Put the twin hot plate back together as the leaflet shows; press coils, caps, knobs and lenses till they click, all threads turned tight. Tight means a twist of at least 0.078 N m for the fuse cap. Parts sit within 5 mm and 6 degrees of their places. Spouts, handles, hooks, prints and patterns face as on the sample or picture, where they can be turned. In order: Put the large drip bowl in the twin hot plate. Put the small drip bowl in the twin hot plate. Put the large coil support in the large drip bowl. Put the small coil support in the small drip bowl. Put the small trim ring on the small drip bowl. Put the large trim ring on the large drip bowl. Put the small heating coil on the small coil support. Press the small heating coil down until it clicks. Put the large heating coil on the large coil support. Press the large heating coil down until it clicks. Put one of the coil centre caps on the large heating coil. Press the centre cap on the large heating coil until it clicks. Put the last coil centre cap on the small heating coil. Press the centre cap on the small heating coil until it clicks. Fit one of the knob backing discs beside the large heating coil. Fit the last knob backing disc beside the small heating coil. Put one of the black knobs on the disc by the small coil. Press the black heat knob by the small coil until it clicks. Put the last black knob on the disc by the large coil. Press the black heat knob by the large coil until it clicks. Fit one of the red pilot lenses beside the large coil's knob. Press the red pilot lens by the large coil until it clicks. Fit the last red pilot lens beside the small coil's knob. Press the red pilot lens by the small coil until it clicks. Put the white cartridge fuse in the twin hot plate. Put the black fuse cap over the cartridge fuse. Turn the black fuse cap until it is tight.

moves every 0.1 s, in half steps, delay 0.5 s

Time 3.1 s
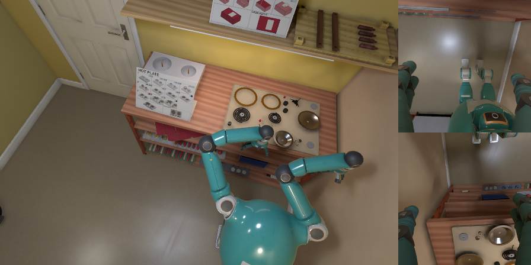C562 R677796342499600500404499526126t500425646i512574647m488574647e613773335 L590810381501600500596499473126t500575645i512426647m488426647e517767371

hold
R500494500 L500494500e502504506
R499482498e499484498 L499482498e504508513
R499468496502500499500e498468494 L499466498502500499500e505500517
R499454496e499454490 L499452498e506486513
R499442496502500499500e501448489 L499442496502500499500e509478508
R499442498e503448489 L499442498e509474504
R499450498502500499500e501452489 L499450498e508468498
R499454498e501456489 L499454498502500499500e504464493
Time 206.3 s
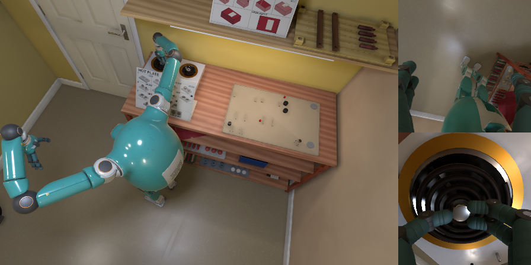C562 R434842581500600499568499426018t500476630i512511631m488511631e469765518 L308780362500600501503499600126t500575645i512426647m488426647e330749295

R500494500
R501482502
R501476502
hold
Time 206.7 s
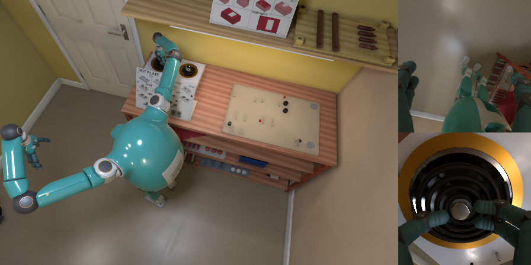C562 R434842581500600499568500426031t500472629i512520631m488520631e469765518 L308780362500600501503499600126t500575645i512426647m488426647e330749295

R500496500
hold
hold
Rt500506501i500495500m500495500
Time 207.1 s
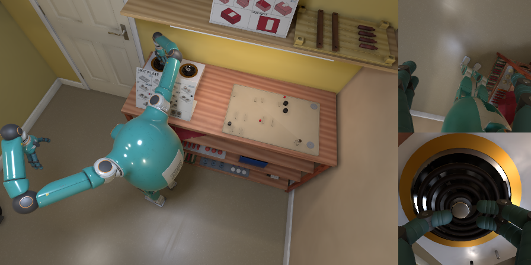C562 R434840581500600499568500426029t500476629i512522631m488522631e469765518 L308780362500600501503499600126t500575645i512426647m488426647e330749295

R502502499
R503504498t500506500i500495500m500495500
R503504498i500495500m500495500
R502504499t500502500i500495500m500495500
R500506500t500502500i500495500m500495500
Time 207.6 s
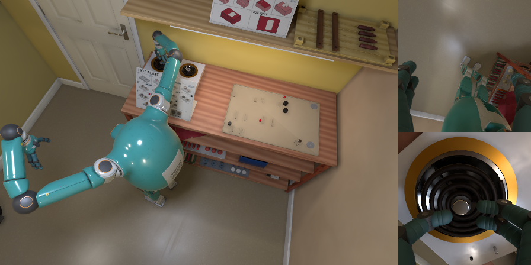C562 R434839581500600499568500426029t500476629i512522631m488522631e470764518 L308780362500600501503499600126t500575645i512426647m488426647e330749295

R500506500t500503500i500495500m500495500
R500508500t500504500i500495500m500495500
R500510500t500504500i500495500m500495500
R500512500t500504500i500495500m500495500
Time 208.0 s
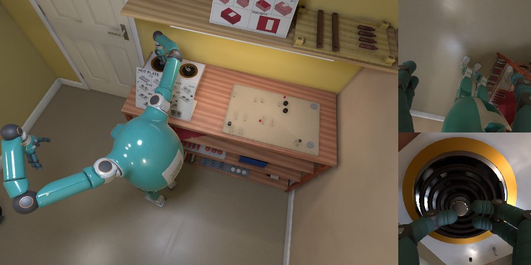C562 R434839581500600499568500426017t500483629i512516631m488516631e470764517 L308780362500600501503499600126t500575645i512426647m488426647e330749295

R500512500t500504500i500495500m500495500
R502514499t500504500i500495500m500496500
R500518500
R503522501t500503501
